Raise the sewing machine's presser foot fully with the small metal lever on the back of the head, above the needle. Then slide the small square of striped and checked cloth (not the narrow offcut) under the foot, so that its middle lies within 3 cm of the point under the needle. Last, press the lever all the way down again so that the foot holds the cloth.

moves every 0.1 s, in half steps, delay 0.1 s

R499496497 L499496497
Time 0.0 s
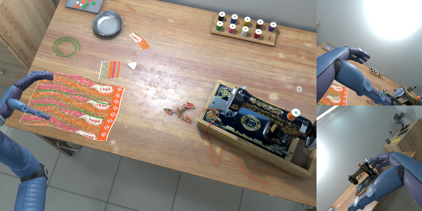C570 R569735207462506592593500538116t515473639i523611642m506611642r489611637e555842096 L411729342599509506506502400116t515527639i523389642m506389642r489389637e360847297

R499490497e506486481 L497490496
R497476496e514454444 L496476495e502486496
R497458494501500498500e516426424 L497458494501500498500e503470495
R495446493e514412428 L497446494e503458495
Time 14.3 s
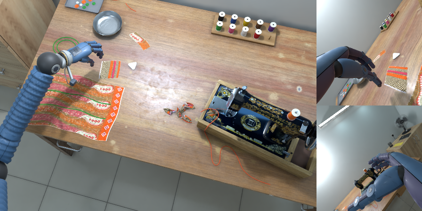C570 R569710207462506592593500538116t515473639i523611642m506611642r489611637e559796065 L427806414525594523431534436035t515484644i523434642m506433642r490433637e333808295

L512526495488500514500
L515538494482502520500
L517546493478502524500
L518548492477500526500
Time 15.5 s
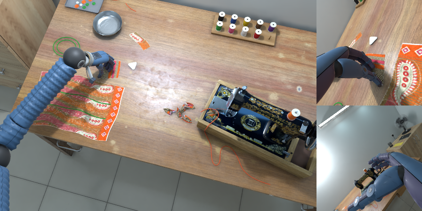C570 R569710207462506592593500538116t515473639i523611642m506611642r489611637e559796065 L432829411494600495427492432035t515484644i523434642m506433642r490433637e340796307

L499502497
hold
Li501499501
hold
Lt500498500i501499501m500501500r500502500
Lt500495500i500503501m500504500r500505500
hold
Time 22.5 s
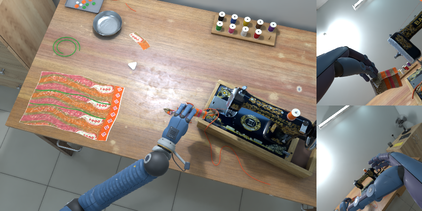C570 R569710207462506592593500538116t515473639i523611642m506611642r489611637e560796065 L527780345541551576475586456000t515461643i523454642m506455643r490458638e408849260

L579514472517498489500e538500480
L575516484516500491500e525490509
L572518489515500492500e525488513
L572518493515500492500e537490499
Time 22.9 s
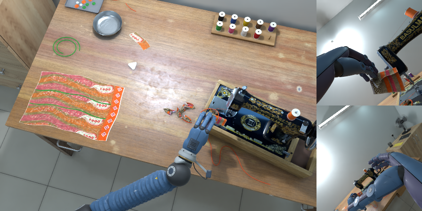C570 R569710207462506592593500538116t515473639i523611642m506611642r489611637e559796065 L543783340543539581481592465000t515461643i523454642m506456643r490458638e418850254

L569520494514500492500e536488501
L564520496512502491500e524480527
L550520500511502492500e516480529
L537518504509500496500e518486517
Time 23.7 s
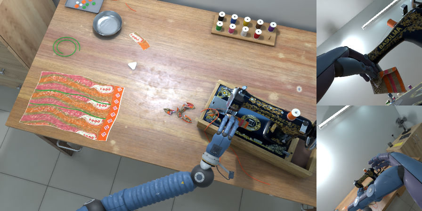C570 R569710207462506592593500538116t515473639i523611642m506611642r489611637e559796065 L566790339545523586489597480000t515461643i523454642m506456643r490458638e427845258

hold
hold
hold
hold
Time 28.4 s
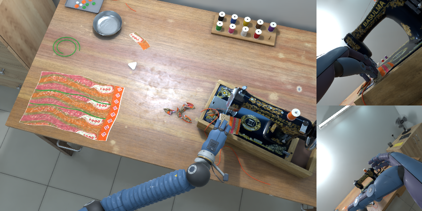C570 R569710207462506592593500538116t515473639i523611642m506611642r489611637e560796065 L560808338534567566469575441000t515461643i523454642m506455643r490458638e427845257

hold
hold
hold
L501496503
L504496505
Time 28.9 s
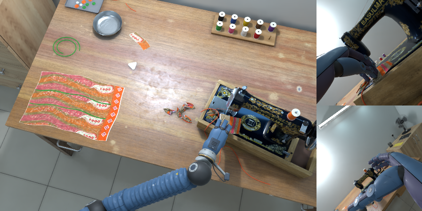C570 R569710207462506592593500538116t515473639i523611642m506611642r489611637e560796065 L560808338533571563467571437000t515461643i523454642m506455643r490458638e429844258

L508496507
L509496509
L509496512
L506496515503500499500
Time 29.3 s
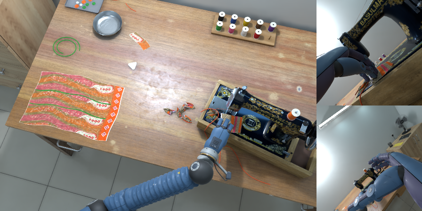C570 R569710207462506592593500538116t515473639i523611642m506611642r489611637e560796065 L562808339533571563467571438000t515461643i523454642m506455643r490458638e431843258

L502496513
L501498510
L500498504501500498500
hold
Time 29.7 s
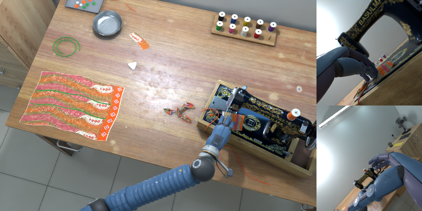C570 R569710207462506592593500538116t515473639i523611642m506611642r489611637e560796065 L564808341533570564467572438000t515461643i523454642m506455643r490458638e432842259

hold
hold
L499496502504500505500
L500494500510500507500
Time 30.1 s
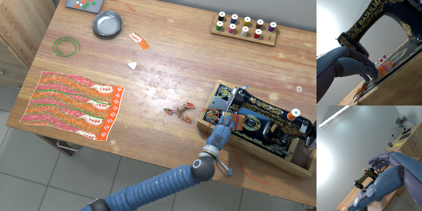C570 R569710207462506592593500538116t515473639i523611642m506611642r489611637e560796065 L564808341533569564468572439000t515461643i523454642m506455643r490458638e432842259

L502494501516500513500
L503494504519502515500e492490523
L501494507519502510500
L499496511514502503500
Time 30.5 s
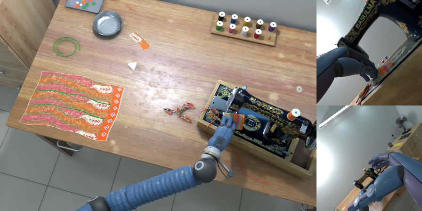C570 R569710207462506592593500538116t515473639i523611642m506611642r489611637e560796065 L564807342528565571461575447000t515461643i523454642m506455643r490458638e431841262

L499500506509502500500
L497498505505500498500
L498496504
hold
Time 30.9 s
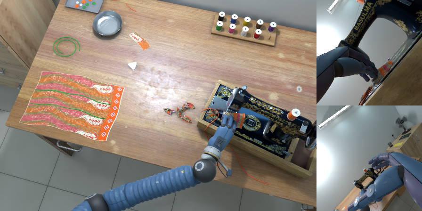C570 R569710207462506592593500538116t515473639i523611642m506611642r489611637e559796065 L564807344527560576459578453000t515461643i523454642m506455643r490458638e429841264

hold
hold
L496498495499500497500
L491496491
L487496486498500495500
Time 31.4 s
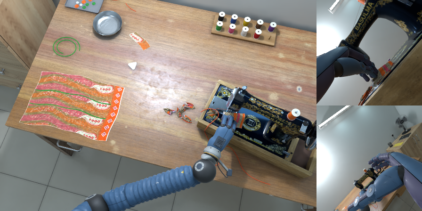C570 R569710207462506592593500538116t515473639i523611642m506611642r489611637e560796065 L564807343528559576460579453000t515461643i523454642m506455643r490458638e429841263

L487496482497500494500
L486498479495500493500
L485494481495500493500
L488496484497500494500
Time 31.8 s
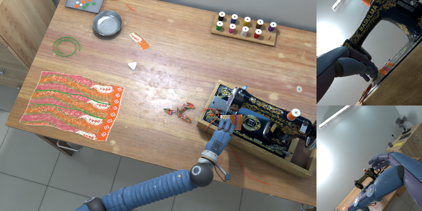C570 R569710207462506592593500538116t515473639i523611642m506611642r489611637e559796065 L562807339531560574464579451000t515461643i523454642m506455643r490458638e428843260

L490498490
L494498494
hold
hold
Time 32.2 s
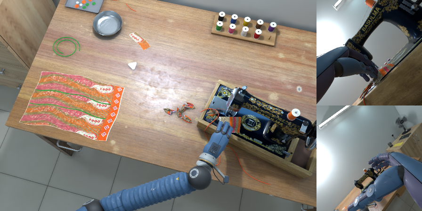C570 R569710207462506592593500538116t515473639i523611642m506611642r489611637e560796065 L561807337532560573465579450000t515461643i523454642m506455643r490458638e426845258

hold
L498496499505498503500
L497496496510496507500
L497498494517492511500e504496505
L497498494519488515500
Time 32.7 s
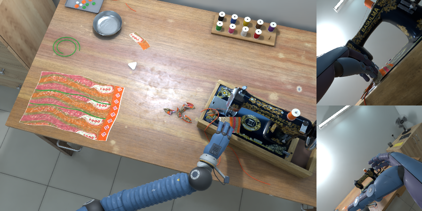C570 R569710207462506592593500538116t515473639i523611642m506611642r489611637e560796065 L561807337530559575465580452000t515461643i523454642m506455643r490458638e427845258

L493498496517482514500
L491498500511476508500
L486500504507472504500e530488498
L486500504502470501500e529480518
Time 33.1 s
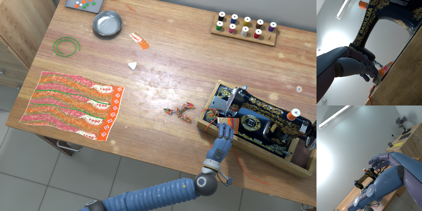C570 R569710207462506592593500538116t515473639i523611642m506611642r489611637e559796065 L559807337514551585462582457000t515461643i523454642m506455643r490458638e430844257

L487498507500474500500e525478521
L489498503500480500500e522484514
L492496502e514490508
Le508496502
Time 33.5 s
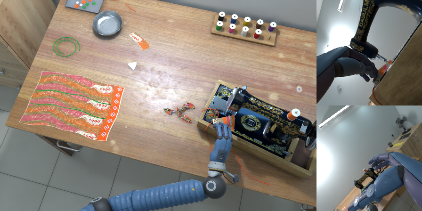C570 R569710207462506592593500538116t515473639i523611642m506611642r489611637e560796065 L556807337497550587470582452000t515460643i523454642m506455643r490458638e434841260

hold
hold
L496492498500502496500
L496482495503506490500
L494472494507510483500
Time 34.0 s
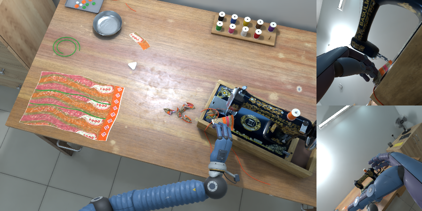C570 R569710207462506592593500538116t515473639i523611642m506611642r489611637e559796065 L556806337497550587471583452000t515461643i523454642m506455643r490458638e434841261

L494462494510512478500
L499458497511514476500
L504454500511514476500
L507454504509512480500
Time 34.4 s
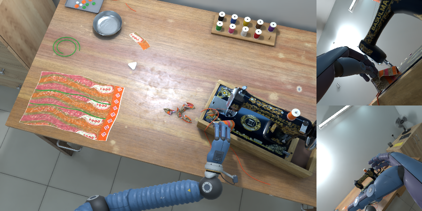C570 R569710207462506592593500538116t515473639i523611642m506611642r489611637e560796065 L556799336511544589480589459000t515460643i523454642m506456643r490458638e430841262

L511456506508510481500e499488522
L509464505508508486500
L504474505505506491500
L501486503
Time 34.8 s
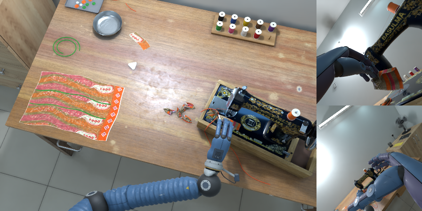C570 R569710207462506592593500538116t515473639i523611642m506611642r489611637e559796065 L559791337523536590489593466000t515460643i523454642m506456643r490458638e429839267

hold
hold
hold
hold
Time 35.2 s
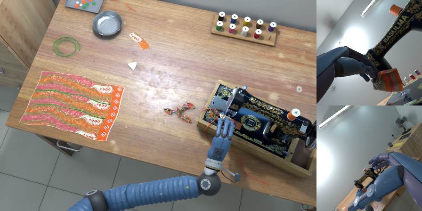C570 R569710207462506592593500538116t515473639i523611642m506611642r489611637e560796065 L560789337525535590490594467000t515460643i523454642m506456643r490458638e429839267

hold
hold
hold
hold
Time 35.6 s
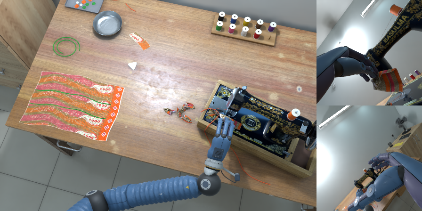C570 R569710207462506592593500538116t515473639i523611642m506611642r489611637e560796065 L560789337525535590490594467000t515460643i523454642m506456643r490458638e429839267

hold
hold
hold
hold
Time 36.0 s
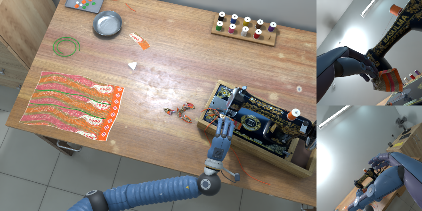C570 R569710207462506592593500538116t515473639i523611642m506611642r489611637e560796065 L560789337525535590490594467000t515460643i523454642m506456643r490458638e429839267

hold
L500500504504508497500
L502504508507516495500
L503512515512524495500
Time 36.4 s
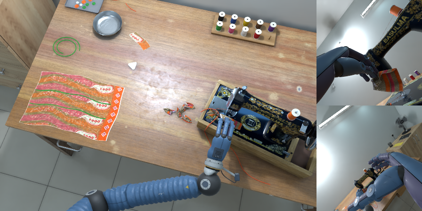C570 R569710207462506592593500538116t515473639i523611642m506611642r489611637e560796065 L560789338527534590490594468000t515460643i523454642m506456643r490458638e428839268

L507514517515530492500
L507518517515530492500
L505522512513526493500
L500524504509518496500
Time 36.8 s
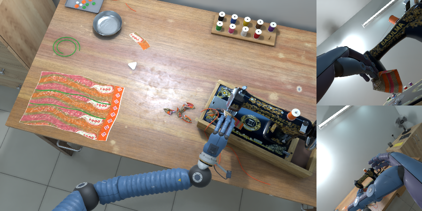C570 R569710207462506592593500538116t515473639i523611642m506611642r489611637e560796065 L563792340546523586489597480000t515460643i523454642m506456643r490458638e417838275

L498522495
L494520485
L489518478497502501500
L486514476496500503500
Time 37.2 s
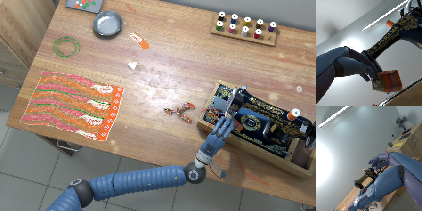C570 R569710207462506592593500538116t515473639i523611642m506611642r489611637e559796065 L563798340553519583490598485000t515460643i523454642m506456643r490458638e412838277

L487510477496500503500
L490510481496500503500
L492508486e495502497
hold
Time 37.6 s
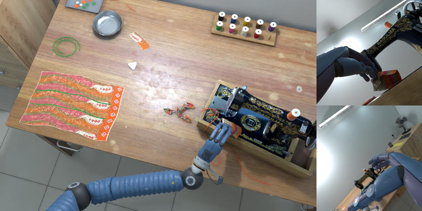C570 R569710207462506592593500538116t515473639i523611642m506611642r489611637e560796065 L561801335553522582488598482000t515460643i523454642m506456643r490458638e409840275

L496496498498500499500
hold
hold
hold
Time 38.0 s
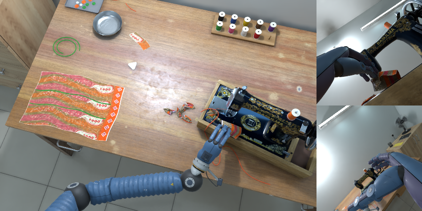C570 R569710207462506592593500538116t515473639i523611642m506611642r489611637e559796065 L560802334553523582488597481000t515460643i523454642m506456643r490458638e409840275

L497498501499494502500
L500498500495488504500
L501498498492482507500
L501498498489476508500
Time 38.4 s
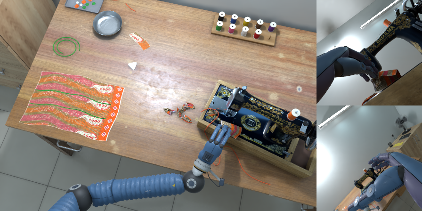C570 R569710207462506592593500538116t515473639i523611642m506611642r489611637e559796065 L560802334547526584487597478000t515460643i523454642m506456643r490458638e411841273

L502500496486474508500
L502500496485472510500
L501500498487472511500
L501500498487472511500
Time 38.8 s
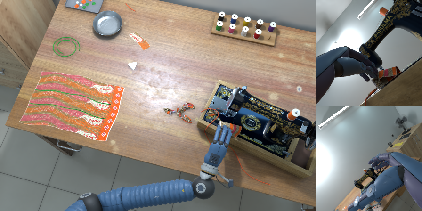C570 R569710207462506592593500538116t515473639i523611642m506611642r489611637e559796065 L560803334528537588486593466000t515460643i523454642m506456643r490458638e422843265

L500500500488472509500e560492473
L502500501488474509500e556480494
L501504503485474510500e550472509
L499502502485472510500e550466516
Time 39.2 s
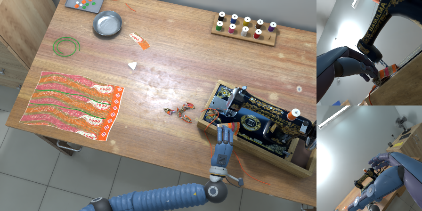C570 R569710207462506592593500538116t515473639i523611642m506611642r489611637e560796065 L560805334508546588487588455000t515460643i523454642m506455643r490458638e434841260

L499504502488472509500e549464520
L499504502488474509500e547464519
L499502502489480508500e539470517
L499500502493486505500e528476511
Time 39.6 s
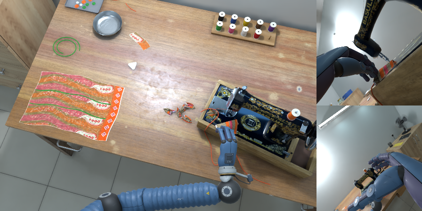C570 R569710207462506592593500538116t515473639i523611642m506611642r489611637e559796065 L559807334487554583491583445000t515460643i523454642m506455643r490458638e443834264

L497500501496492503500
hold
hold
hold
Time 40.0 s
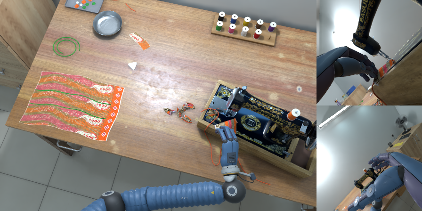C570 R569710207462506592593500538116t515473639i523611642m506611642r489611637e559796065 L559807334482556581492581442000t515460643i523454642m506455643r490458638e446831265

L495496504499498502500
L494498506500496504500
L493498510502492508500
L490498510504490509500
L490498510502490508500
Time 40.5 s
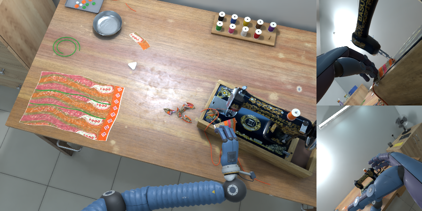C570 R569710207462506592593500538116t515473639i523611642m506611642r489611637e559796065 L558808335478555581491581443000t515460643i523454642m506455643r490458638e447830266

L491496509502492505500
hold
hold
L497498501
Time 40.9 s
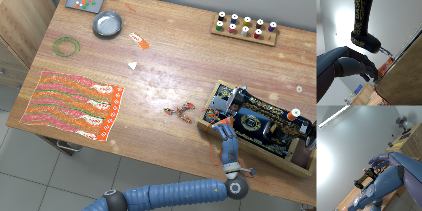C570 R569710207462506592593500538116t515473639i523611642m506611642r489612637e559796065 L556807336471552580491582443000t515460643i523454642m506456643r490458638e449829266

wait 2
L497496501498502499500
L496496500496502495500
L494496499493502492500
L494498499490504490500
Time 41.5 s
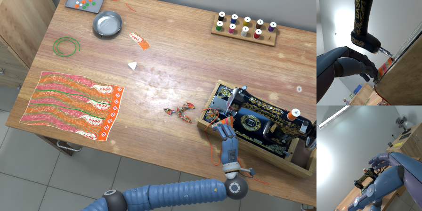C570 R569710207462506592593500538116t515473639i523611642m506611642r489611637e559796065 L556808336472554580491581442000t515460643i523454642m506456643r490458638e448830266

L494496499487504486500
L493496501487504486500
L492498498488506489500e496506498
L491498500488504489500
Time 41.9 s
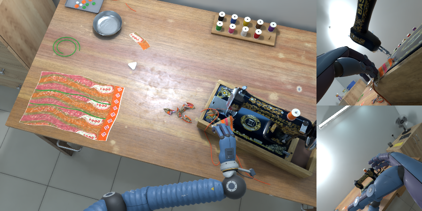C570 R569710207462506592593500538116t515473639i523611642m506611642r489611637e559796065 L556808336480562576496577436000t515460643i523454642m506456643r490458638e448831264

L493498501490504490500
L496496500493502492500
hold
hold
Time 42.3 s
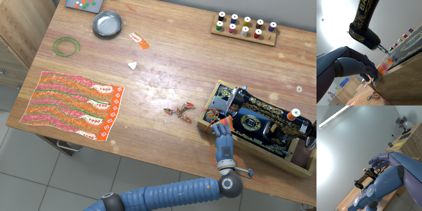C570 R569710207462506592593500538116t515473639i523611642m506611642r489611637e560796065 L555809335487569571500572430000t515460643i523454642m506456643r490458638e446833263

hold
L501496503
L503496506
L505498512
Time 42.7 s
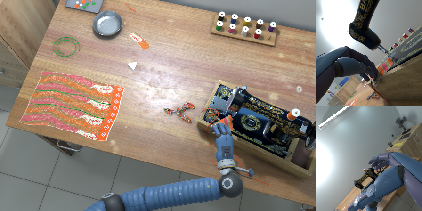C570 R569710207462506592593500538116t515473639i523611642m506611642r489611637e560796065 L555808336487569571500572430000t515460643i523454642m506456643r490458638e447833263

L506498515
L508498515
L508496514
L506498510
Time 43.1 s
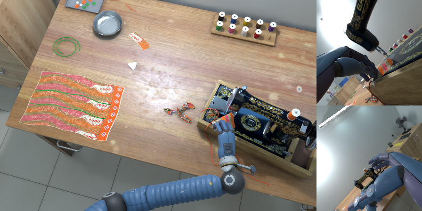C570 R569710207462506592593500538116t515473639i523611642m506611642r489611637e560796065 L557808339487569571500572430000t515460643i523454642m506456643r490458638e448831264

L502498508
L502496505
hold
L497496501
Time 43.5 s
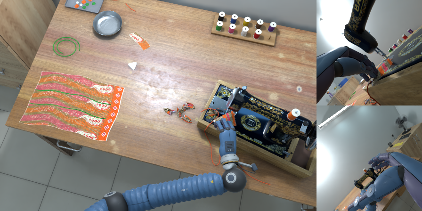C570 R569710207462506592593500538116t515473639i523611642m506611642r489611637e560796065 L558808340487569571500572430000t515460643i523454642m506456643r490458638e449830265

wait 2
L498496504
L502498505
L506498510501500503500
L507496513
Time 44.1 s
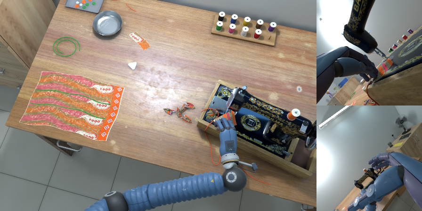C570 R569710207462506592593500538116t515473639i523611642m506611642r489611637e560796065 L559809341487569571500572430000t515460643i523454642m506456643r490458638e450830265

L508496515501502503500
L506498515501502503500
L505498512501500503500
L502496508
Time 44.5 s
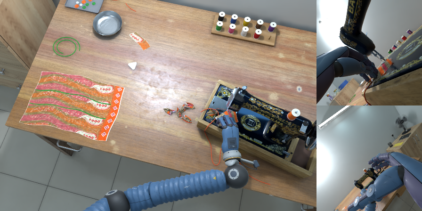C570 R569710207462506592593500538116t515473639i523611642m506611642r489611637e560796065 L561809344485568572498572431000t515460643i523454642m506456643r490458638e451828266

L500496504502500501500
hold
hold
hold
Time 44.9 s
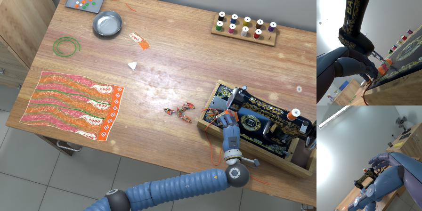C570 R569710207462506592593500538116t515473639i523611642m506611642r489611637e560796065 L561808345485567572497573432000t515460643i523454642m506456643r490458638e452827266

L498496504502500501500
L501496507504502502500
L501496510507504504500
L502498513511504506500
L502498513513506505500
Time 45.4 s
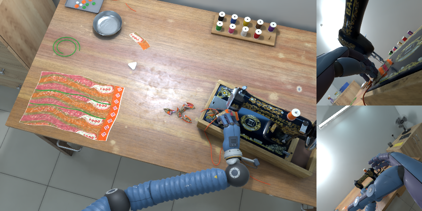C570 R569710207462506592593500538116t515473639i523611642m506611642r489611637e560796065 L562808346485566574496574433000t515460643i523454642m506456643r490458638e451827268

L502496513514506503500
L501496510513506500500
L499494506510504499500
L498496504
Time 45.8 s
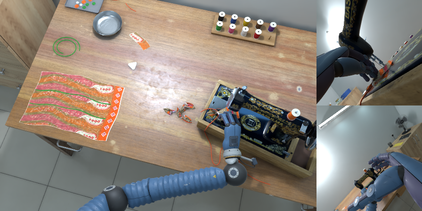C570 R569710207462506592593500538116t515473639i523611642m506611642r489611637e560796065 L563808349486557581490581442000t515460643i523454642m506456643r490458638e449827270

hold
hold
hold
L496494498t501492499i498505498m500503498r500498500
L495492497t500502501i500497499m500495499r500491500
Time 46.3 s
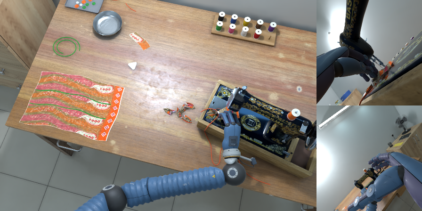C570 R569710207462506592593500538116t515473639i523611642m506611642r489611637e560796065 L563807349487555582490582443000t515460643i523454643m506456643r490458638e448827271

L496492495t500514501i501488500m500487500r500488500
L496492495t500518501i501487500m500482502r500484500
L496490495i499489500m500488500r500487500
L494488494i499495500e502496505
